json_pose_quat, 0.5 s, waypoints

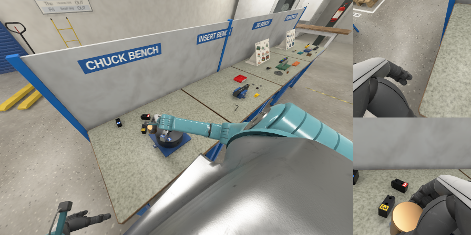R 503 -272 170, 34 35 -87, 72 -70 0, 48, tips 14 13 125, 22 76 125, 3 77 125. L 288 117 228, -3 -55 -84, -68 -60 42, 96, tips 15 12 123, 21 -106 124, 4 -106 125. Base. Head -45 47. Camera 72 -57 743, 49 -48 -73, -70 -71 0
{"right": {"position": [0.503, -0.272, 0.170], "rotation": [0.097, -0.892, -0.376, -0.231], "gripper": 0.048, "thumb": [0.014, 0.013, 0.125], "index": [0.022, 0.076, 0.125], "middle": [0.003, 0.077, 0.125]}, "left": {"position": [0.288, 0.117, 0.228], "rotation": [0.272, 0.889, -0.356, 0.090], "gripper": 0.096, "thumb": [0.015, 0.012, 0.123], "index": [0.021, -0.106, 0.124], "middle": [0.004, -0.106, 0.125]}, "base": [0.000, 0.000, 0.000], "head": [-0.782, 0.814]}

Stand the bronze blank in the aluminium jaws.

{"right": {"position": [0.466, -0.363, 0.202], "rotation": [0.074, -0.927, -0.276, -0.244], "gripper": 0.033, "thumb": [0.019, 0.048, 0.116], "index": [0.021, 0.054, 0.120], "middle": [0.004, 0.064, 0.122]}, "left": {"position": [0.287, 0.118, 0.229]}, "head": [-0.780, 0.815]}
